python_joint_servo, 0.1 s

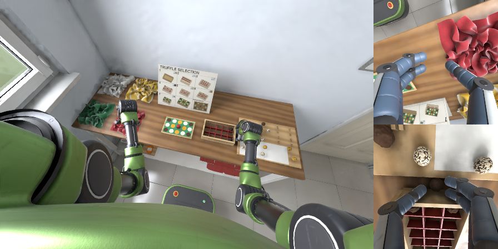R joints 3 7 84 9 -51 166, 576 -230 836, 0 0 -100, -99 -15 0, 31, tips 0 -25 145, 12 23 147, -12 24 147. L joints 25 1 108 -26 -78 -140, 452 449 942, 0 0 -100, 39 92 0, 32, tips 0 25 145, 12 -24 146, -12 -24 147. Torso joints 720. Base. Camera 98 16 1709, 48 11 -87, 23 -97 0
right.servo_j([0.045, 0.120, 1.460, 0.155, -0.898, 2.897])
right.gripper.move(0.031)
right.move_thumb(0.000, -0.025, 0.145)
right.move_index(0.012, 0.023, 0.147)
right.move_middle(-0.012, 0.024, 0.147)
left.servo_j([0.444, 0.017, 1.894, -0.448, -1.369, -2.452])
left.gripper.move(0.032)
left.move_thumb(0.000, 0.025, 0.145)
left.move_index(0.012, -0.024, 0.146)
left.move_middle(-0.012, -0.024, 0.147)
torso.move(0.720)
base.move(0.000, 0.000, 0.000)

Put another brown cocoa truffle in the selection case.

right.servo_j([0.045, 0.123, 1.423, 0.159, -0.863, 2.889])
left.move_index(0.012, -0.023, 0.146)
